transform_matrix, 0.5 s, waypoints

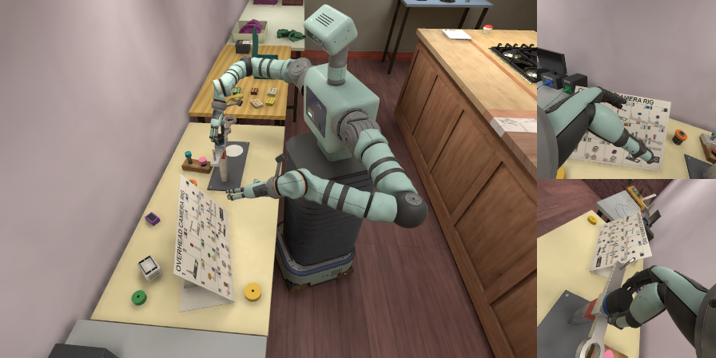R 458 -147 1026, 0 -1 -100, 61 79 -1, 46, tips 13 10 105, 18 69 106, 4 69 105. L 442 251 1102, 25 -78 -57, -96 -29 -2, 81, tips 13 10 103, 18 -89 104, 3 -89 105. Base. Camera 540 883 1762, -20 -68 -70, -96 29 -1
right matrix: -0.794 0.607 -0.001 0.458 0.607 0.794 -0.012 -0.147 -0.007 -0.010 -1.000 1.026; gripper: 0.046; thumb: 0.013 0.010 0.105; index: 0.018 0.069 0.106; middle: 0.004 0.069 0.105
left matrix: 0.152 -0.957 0.246 0.442 -0.552 -0.289 -0.782 0.251 0.820 -0.016 -0.572 1.102; gripper: 0.081; thumb: 0.013 0.010 0.103; index: 0.018 -0.089 0.104; middle: 0.003 -0.089 0.105
base: 0.000 0.000 0.000

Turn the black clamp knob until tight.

right matrix: -0.898 -0.439 0.000 0.459 -0.439 0.898 -0.001 -0.149 0.000 -0.001 -1.000 1.027; gripper: 0.040; thumb: 0.013 0.015 0.105; index: 0.018 0.064 0.106; middle: 0.004 0.064 0.105
left matrix: 0.153 -0.957 0.245 0.442 -0.552 -0.289 -0.782 0.251 0.820 -0.015 -0.572 1.102
